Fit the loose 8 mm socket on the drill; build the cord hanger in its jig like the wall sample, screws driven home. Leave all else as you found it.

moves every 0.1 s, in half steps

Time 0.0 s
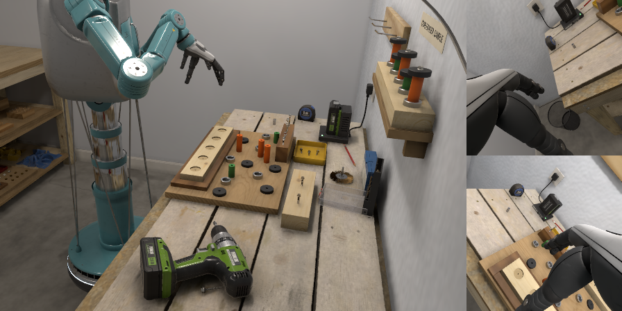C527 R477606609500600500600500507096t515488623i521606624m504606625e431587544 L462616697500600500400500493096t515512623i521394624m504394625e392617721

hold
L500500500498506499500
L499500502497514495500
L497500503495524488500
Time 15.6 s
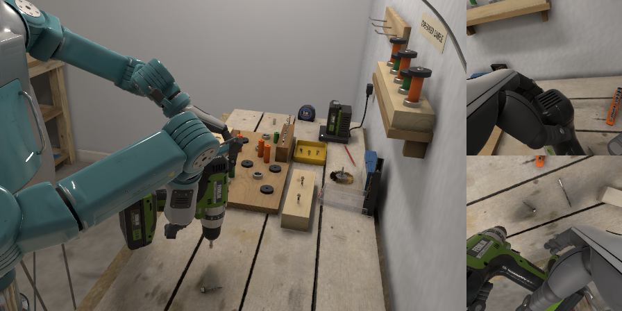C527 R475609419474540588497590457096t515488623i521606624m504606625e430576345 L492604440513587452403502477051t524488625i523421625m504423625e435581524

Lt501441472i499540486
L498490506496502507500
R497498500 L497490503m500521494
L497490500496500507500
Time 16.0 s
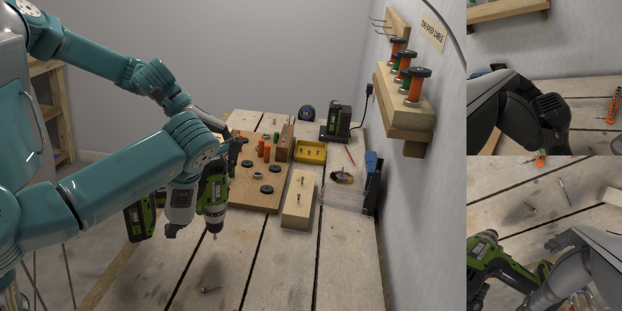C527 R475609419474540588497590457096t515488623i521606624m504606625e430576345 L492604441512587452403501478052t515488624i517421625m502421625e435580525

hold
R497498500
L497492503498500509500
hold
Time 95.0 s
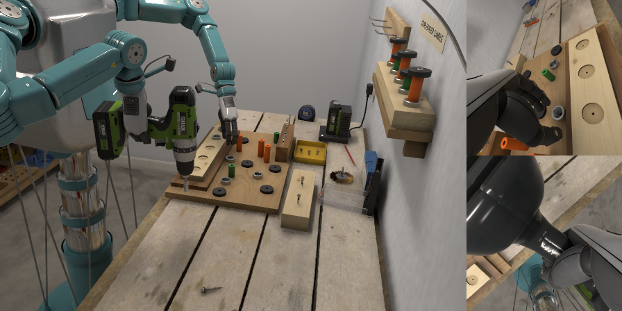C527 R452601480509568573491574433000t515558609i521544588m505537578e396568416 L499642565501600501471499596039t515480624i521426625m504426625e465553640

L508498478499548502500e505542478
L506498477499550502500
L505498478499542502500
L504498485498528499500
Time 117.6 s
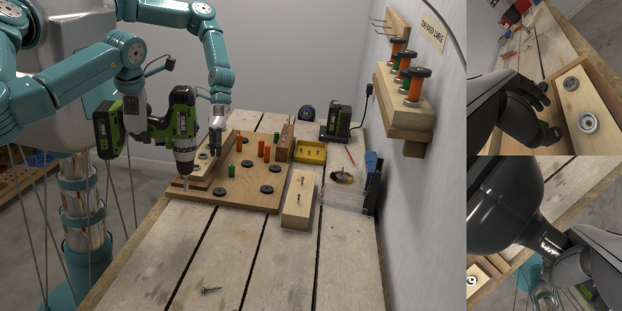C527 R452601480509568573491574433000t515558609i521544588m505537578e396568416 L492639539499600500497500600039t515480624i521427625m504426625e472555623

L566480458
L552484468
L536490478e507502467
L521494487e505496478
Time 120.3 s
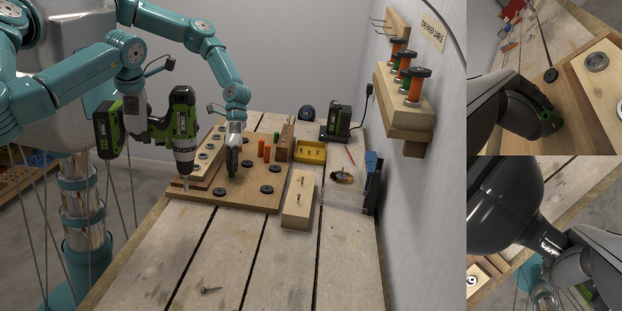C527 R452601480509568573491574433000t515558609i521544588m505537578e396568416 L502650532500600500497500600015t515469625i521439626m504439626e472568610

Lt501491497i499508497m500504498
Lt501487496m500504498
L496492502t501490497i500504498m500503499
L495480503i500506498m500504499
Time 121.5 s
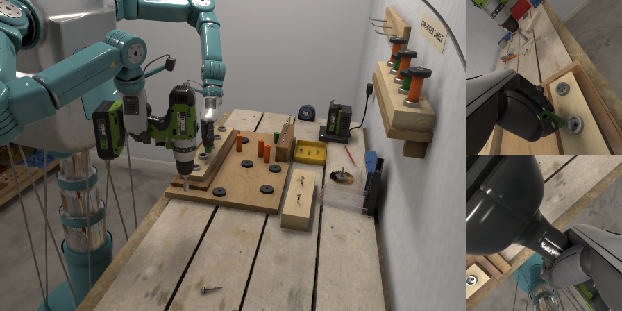C527 R451601480509567573491574433000t515558609i521544588m505537578e396568416 L484636545501600500497500600012t515468624i521441625m504440625e471549629

L476490514e493492518
Lt501489496i500507497m501504498e498496506
Lt501491497i500506498
hold
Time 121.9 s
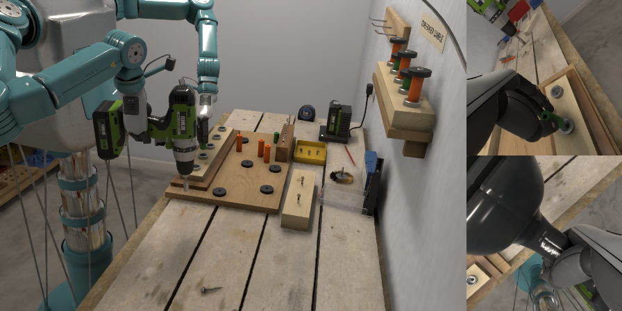C527 R452601480509568573491574433000t515558609i521544588m505537578e396568416 L479634547500600500497500600012t515468624i521441625m504441625e470547631

hold
L496508502497500497500
L496514502495500496500
L496518502495500496500
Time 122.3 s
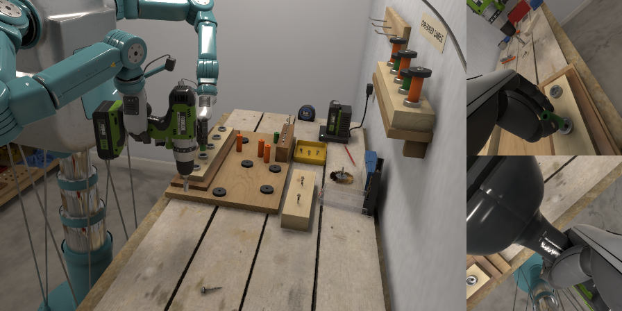C527 R452601480509568573491574433000t515558609i521544588m505537578e396568416 L479636547501600499497501600012t515468624i521441625m504440625e470549631

L499516502
L499518502
L499518502
L499518502
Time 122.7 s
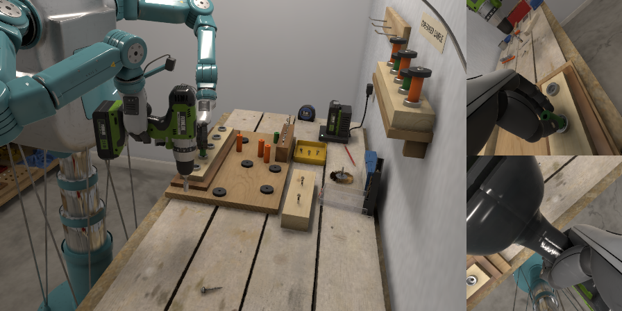C527 R452601480509568573491574433000t515558609i521544588m505537578e396568416 L479640547502600498497502600012t515468624i521441625m504440625e470552631

L499516502
hold
hold
hold
Lt500495499i500503499m500502499
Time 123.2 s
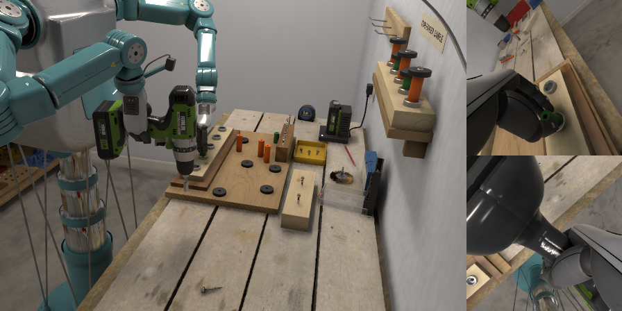C527 R452601480509568573491574433000t515558609i521544588m505537578e396568416 L479642547503600497497503600012t515468624i521441625m504440625e470553631

Lt500499500i500501500m500501500
Lt500501500i500499500m500499500
Lt500501500i500498500m500498500
Lt500502500i500497500m500497500
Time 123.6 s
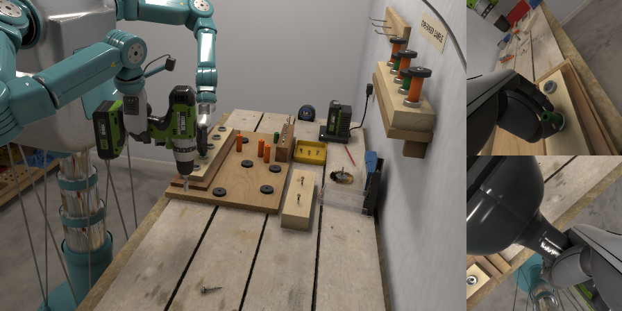C527 R452601480509568573491574433000t515558609i521544588m505537578e396568416 L479642547502600498497503600015t515470624i521440625m504439625e470553631

Lt500503500i500497500m500497500
Lt500508500i500491500m500491500
Lt500506500
hold
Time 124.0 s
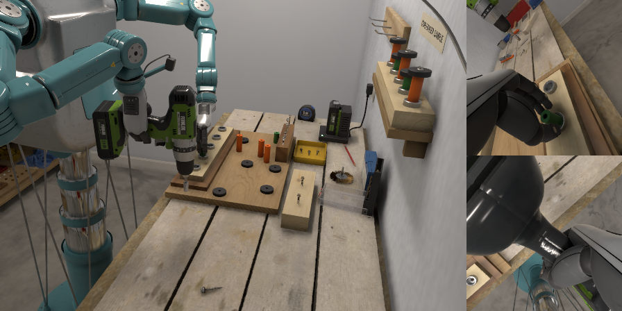C527 R452601480509568573491574433000t515558609i521544588m505537578e396568416 L479642547502600498497503600030t515476624i521432625m504431625e470553631

Li500497500
hold
hold
L499494502500496500500
L500482500500486500500
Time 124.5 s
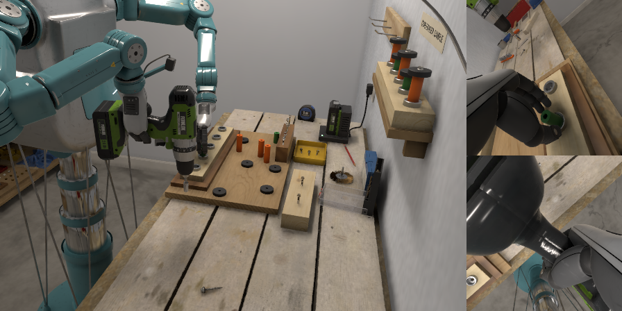C527 R452601480509568573491574433000t515558609i521544588m505537578e396568416 L479642547502600498497502600033t515477624i522429625m504429625e470553631

L509468505500474500500
L525456513502460501500
L546458523500450500500
L565472531500442500500
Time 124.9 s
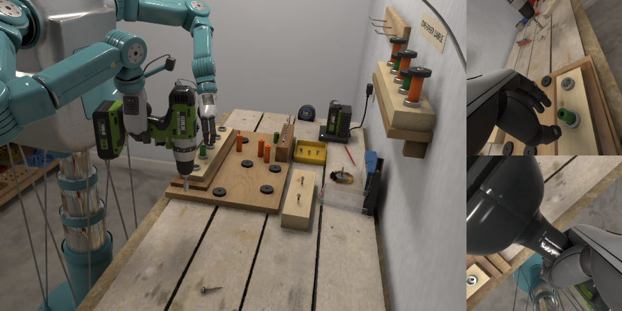C527 R452601480509568573491574433000t515558609i521544588m505537578e396568416 L484634550503600499470502595033t515477624i522429625m504429625e466555638

L577486535499438502500
L582492536499436502500e492512509
L580496538499436502500e498510499
L580496535500436500500
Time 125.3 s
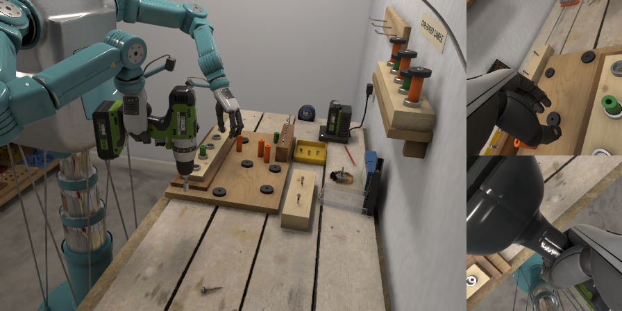C527 R452601480509568573491574433000t515558609i521544588m505537578e396568416 L501632557501600499431501572033t515477624i522429625m504429625e464558641

L580498535500436500500
L579498536502438501500
L574496535500440500500
L568498530500446500500
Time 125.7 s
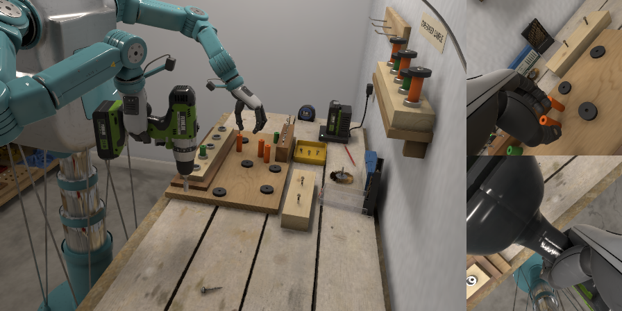C527 R452601480509568573491574433000t515558609i521544588m505537578e396568416 L518631564500600500406500535033t515477624i522429625m504429625e465561637

L555498525500456500500e514500473
L539498519500470500500
L522498511500482500500
hold
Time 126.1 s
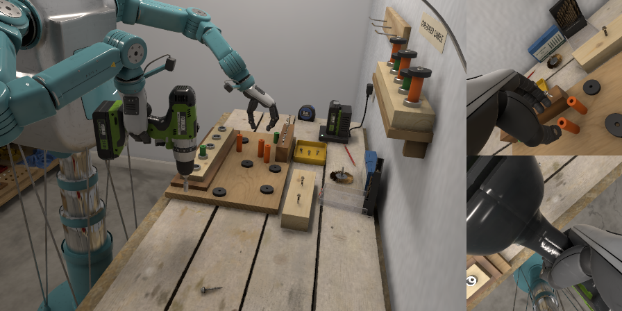C527 R452601480509568573491574433000t515558609i521544588m505537578e396568416 L527631568500600500401500511033t515477624i522429625m504429625e468561633

hold
hold
hold
L499506502
L499516502
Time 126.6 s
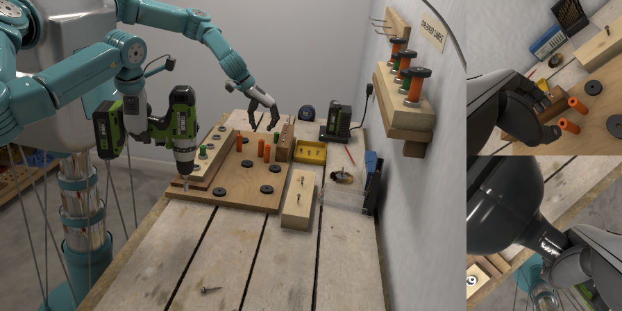C527 R452601480509568573491574433000t515558609i521544588m505537578e396568416 L527631568500600500401500510033t515477624i522429625m504429625e468561632

L499530502
L502540501
L502546501
L500544500
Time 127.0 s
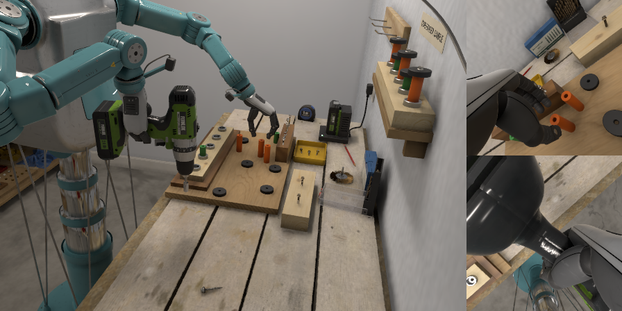C527 R452601480509568573491574433000t515558609i521544588m505537578e396568416 L527638568500600500401500510033t515477624i522429625m504429625e467566630

L497534500
L499522502
hold
hold
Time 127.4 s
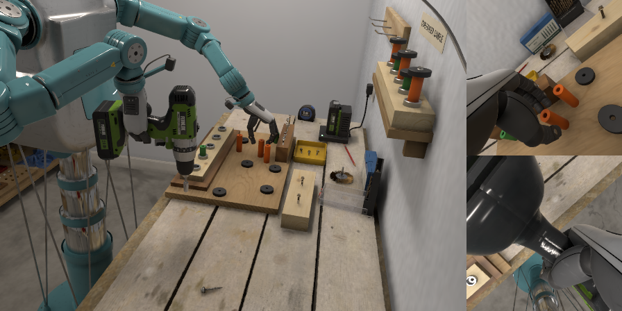C527 R452601480509568573491574433000t515558609i521544588m505537578e396568416 L527645568500600500401500511033t515477624i522429625m504429625e467568629

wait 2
Lt500497500i500503500m500503500
Lt500492500i500508500m500509500
Lt500488500i500512500m500512500
Lt500489500i500511500m500511500
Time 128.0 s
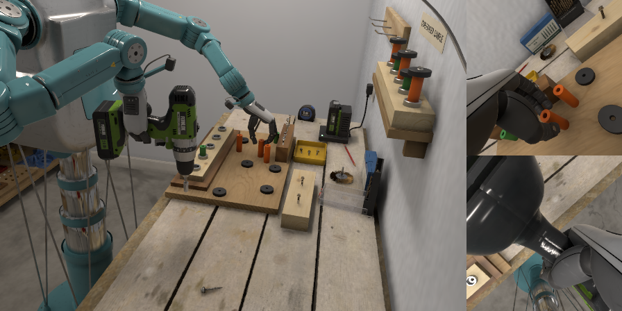C527 R452601480509568573491574433000t515558609i521544588m505537578e396568416 L527645568500600500401500511019t515471624i522436626m504437626e467568629

Lt500497500i500506500m500506500
L499500502i499502499m500501499
Lt501492497i499504498m500502498
Lt502485495i499507497m500504497
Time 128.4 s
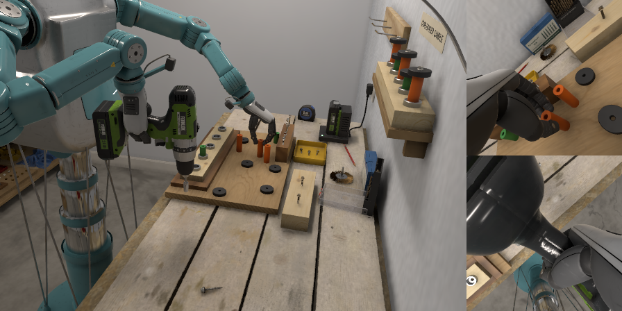C527 R452601480509568573491574433000t515558609i521544588m505537578e396568416 L527645568500600500401500511014t515470625i521441626m504440626e467568629

L499498502i500508497
L499484502t501488496m501506498
L499468502t500491498i499507498
L495444506500504500500m500505498e502468520
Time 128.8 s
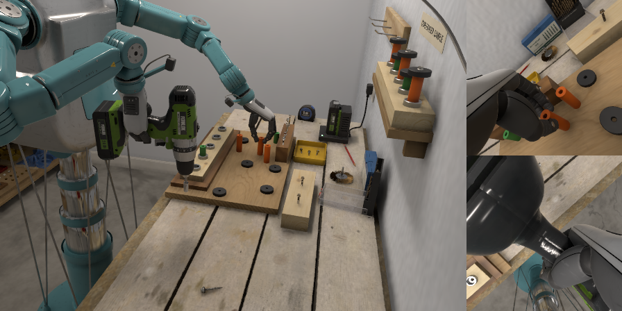C527 R452601480509568573491574433000t515558609i521544588m505537578e396568416 L527642568500600500401500510012t516467624i522441625m504440626e467567630

L483428517500506500500m500505498e496458536
L461436541500506500500t500489497e478458565
L439458564500506500500t500488496
L428480578500506500500t500486495i500508497m500505498
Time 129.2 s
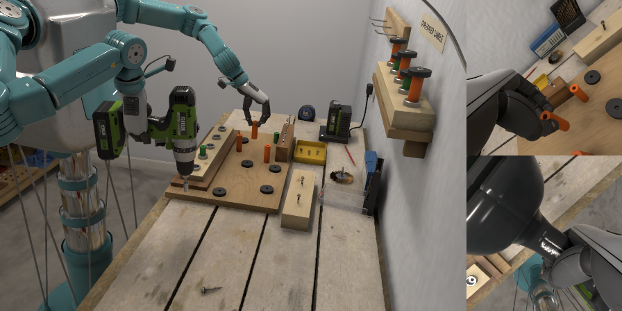C527 R452601480509567573491574433000t515558609i521544588m505537578e396568416 L520629576500600500401500515012t515468624i521442625m504440625e463559642

L424494583500508500500t500485495m500506498
L421502583502508501500
L421502583500506503500m501507497
L426502577499506502500
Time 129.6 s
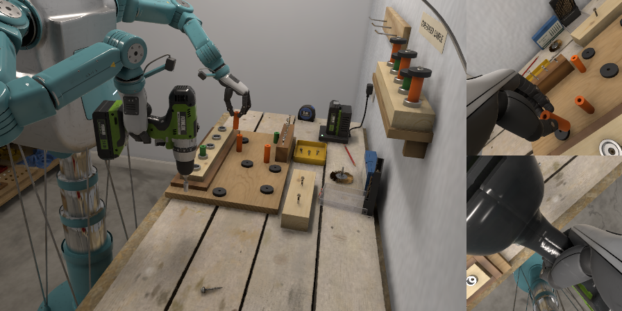C527 R452601480509567573491574433000t515558609i521544588m505537578e396568416 L506629591500600501402500519011t515467624i521442625m503440626e447556659

L437500567500506500500
L454500550
L469500534499502502500
L486502517499502502500
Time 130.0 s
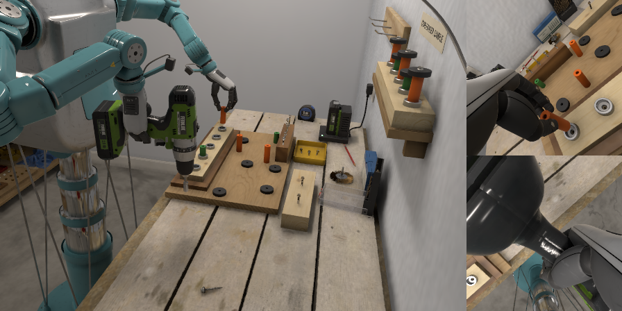C527 R451601480509568573491574433000t515558609i521544588m505537578e396568416 L494629604500600500403500523011t515467624i521442625m504440626e435552668

L495500506
hold
hold
hold
L498506499504500495500
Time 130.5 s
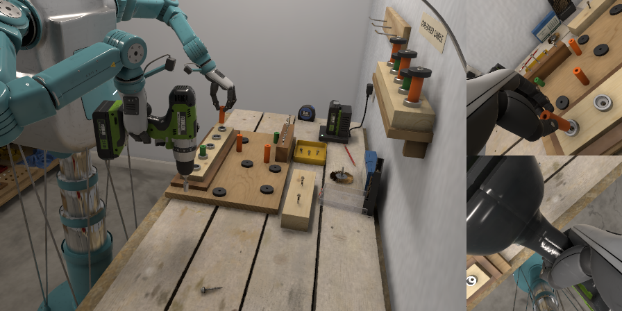C527 R452601480509568573491574433000t515558609i521544588m505537578e396568416 L494629605500600500403500523011t515467624i521442625m504440626e434552668

L497512497506500492500
L497518497505500494500
L498518499
L499518502
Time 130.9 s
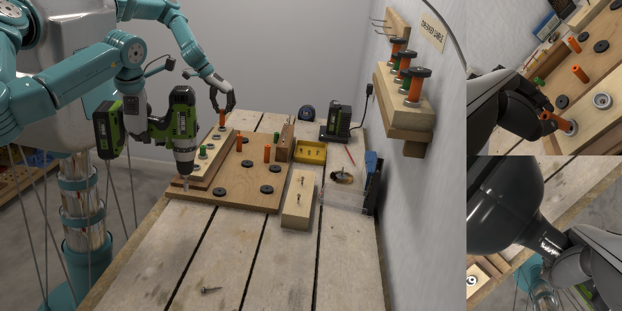C527 R452601480509568573491574433000t515558609i521544588m505537578e396568416 L494632604504600503403503523011t515467624i521442625m504440626e436553667

L499518502
L499518502
L499516502
L499510502
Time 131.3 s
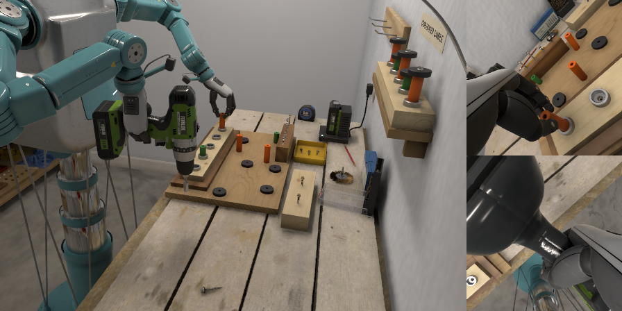C527 R452601480509568573491574433000t515558609i521544588m505537578e396568416 L494636604504600503403503523011t515467624i521442625m504440626e437555667

hold
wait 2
Lt500493498i500504499m500504499
Lt500499500i500501500m500501500
Lt500501500i500499500m500499500
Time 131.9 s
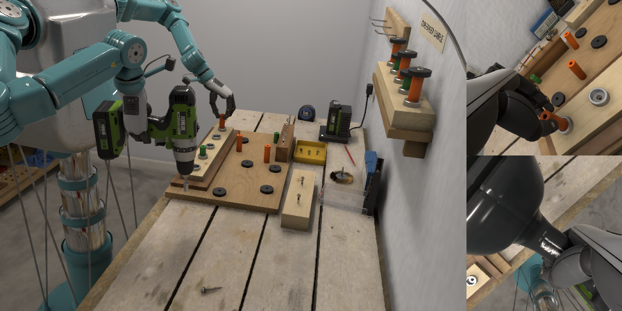C527 R452601480509568573491574433000t515558609i521544588m505537578e396568416 L494636604504600503403503523013t515468624i522441625m504440626e437555667

Lt500501500i500498500m500498500
Lt500502500i500498500m500498500
Lt500502500i500497500m500497500
Lt500506500i500492500m500493499
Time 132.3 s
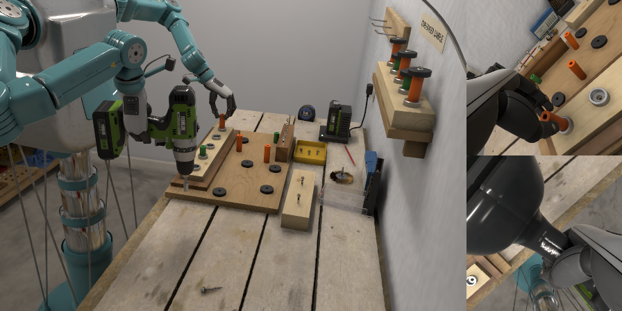C527 R452601480509568573491574433000t515558609i521544588m505537578e396568416 L494636604504600503403503523019t515471624i522438625m504436626e437555667

Lt500505500
hold
Li499498500
L499494502498494499500
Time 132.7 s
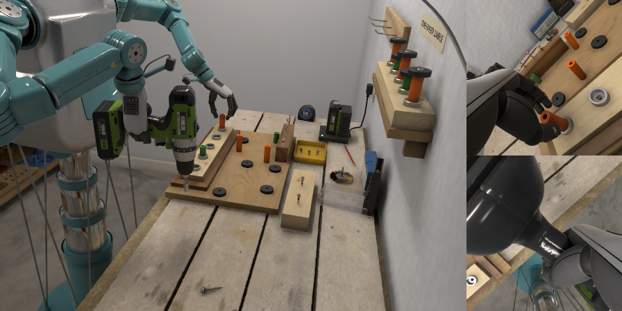C527 R452601480509568573491574433000t515558609i521544588m505537578e396568416 L494636604504600503403503523029t515475624i521432625m504431625e437555667

L500484503497486497500
L509472502497474497500
L523462498494460498500e524494486
L541468495493448496500e540502476
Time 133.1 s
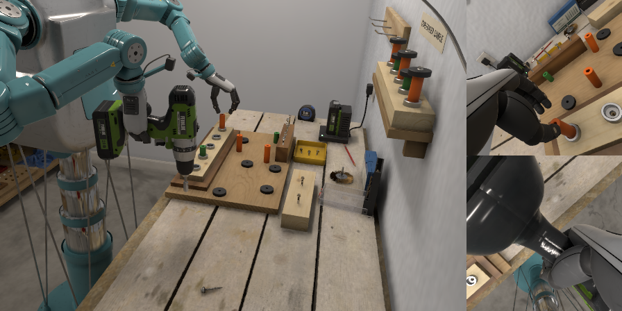C527 R451601480509568573491574433000t515558609i521544588m505537578e396568416 L497630604505600500400505500029t515475624i521431625m504431625e439554666

L558484493491442495500
L568500493491438495500
L570508493492436494500
L569512492492436494500
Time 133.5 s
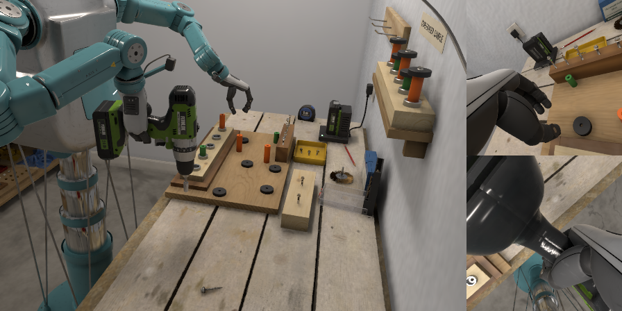C527 R452601480509568573491574433000t515558609i521544588m505537578e396568416 L511630602509600497411507456029t515475624i521431625m504431625e450559656

L568514493491438495500
L568514493491438495500
L568514493492436494500e551522423
L569514492492436494500
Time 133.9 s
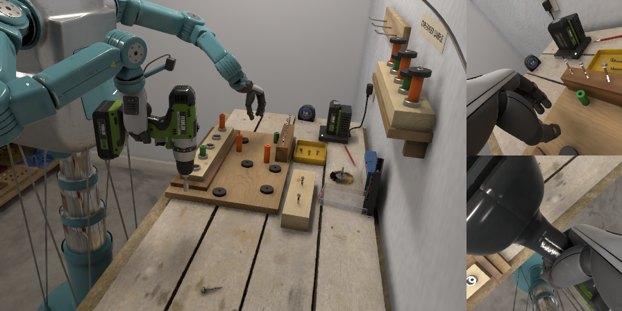C527 R452601480509568573491574433000t515558609i521544588m505537578e396568416 L526633601514599496440505420029t515475624i521431625m504431625e461566641

L572512492492438494500
L565514494492440494500
L561512496492446494500
L548510495494456495500
